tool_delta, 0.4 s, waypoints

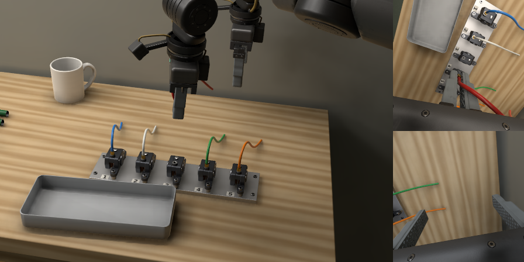R 123 602 1170, 0 100 0, 17 0 99, 110. L -13 559 910, -7 100 6, -4 -6 100, 7. Camera 753, 2 55 83, 100 -4 0

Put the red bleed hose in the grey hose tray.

L501498501500500515493
